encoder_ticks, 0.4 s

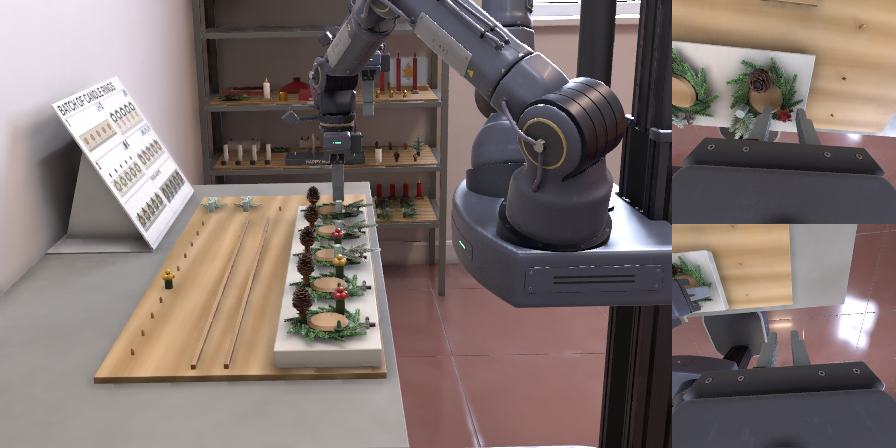R joints 4 -1 -28 112 -20 60 -22, 304 -420 197, 0 0 -100, 0 -100 0, 19. L joints -48 69 9 71 -24 59 68, 370 -230 69, 0 0 -100, -1 -100 0, 34. Torso joints 451. Base. Camera 373 1280 459, 0 -96 -29, -100 0 -2
2091,2036,1735,3325,1816,2725,1796,19,1500,2838,2150,2853,1775,2718,2823,34,451,0,0,2048

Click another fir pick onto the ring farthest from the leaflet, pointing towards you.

2081,2113,1747,3297,1844,2691,1821,30,1507,2778,2157,2845,1789,2783,2797,37,451,0,0,2048
